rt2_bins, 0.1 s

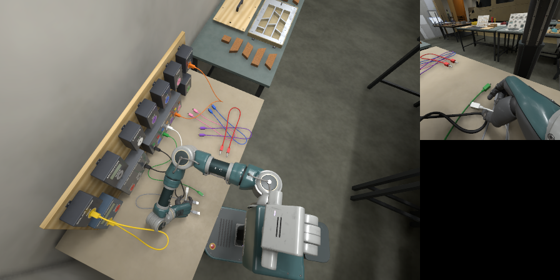R 374 -122 55, 4 -62 -78, -100 -6 -1, 13, tips 15 27 124, 15 67 126, 6 43 74, -10 40 66, -22 39 59. Base. Camera 318 34 1211, -2 -40 -91, -98 -16 9

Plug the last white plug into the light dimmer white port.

0 128 124 127 128 128 128 234 128 132 128 128 125 127 128 128 128 128 128 128 128 128 128 128 128 128
